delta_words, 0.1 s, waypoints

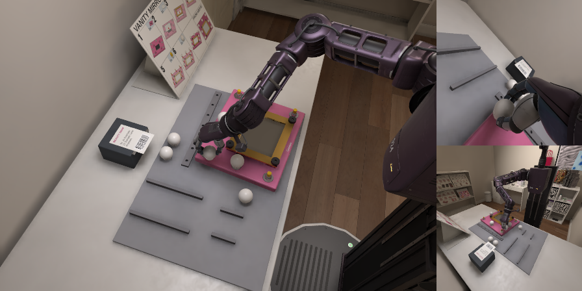R 9 845 572, 0 100 0, -99 0 15, 32, tips 13 16 104, 20 60 105, 6 60 105, -8 35 47, -18 34 43. Base. Camera 943, 3 82 57, 100 -4 0

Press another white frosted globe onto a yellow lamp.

R left 10 up 3 away 32 tipaway 0 close 15t503535487i498482495m499482493r500501499l500501499 B500500500
